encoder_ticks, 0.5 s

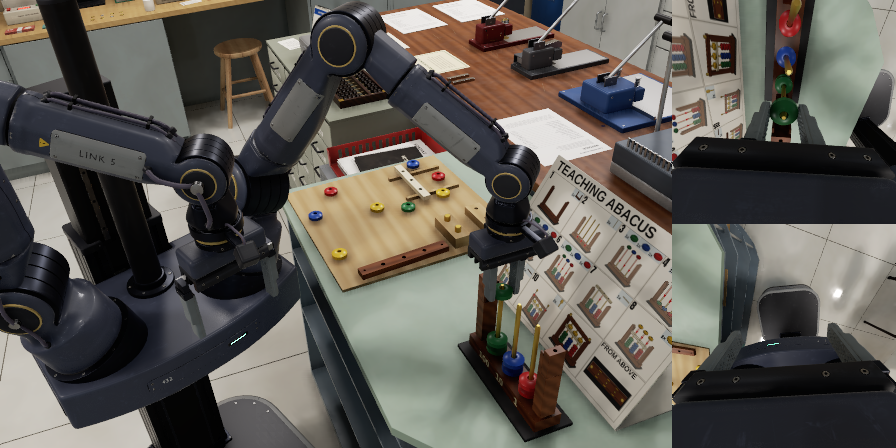R joints -56 22 -10 107 -11 67 52, 308 16 1040, 0 0 -100, 0 -100 0, 110. L joints 6 30 -26 89 -6 54 -45, 462 420 918, 0 -1 -100, -35 -94 1, 35. Torso joints 504. Base. Camera 927 -244 1613, -67 48 -57, 63 77 -9
1412,2296,1937,3262,1923,2810,2640,110,2113,2390,1755,3060,1980,2666,1540,35,504,0,0,2048

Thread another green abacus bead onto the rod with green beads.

1411,2296,1937,3262,1923,2810,2641,110,2152,2461,1769,3083,1994,2565,1530,52,504,0,0,2048
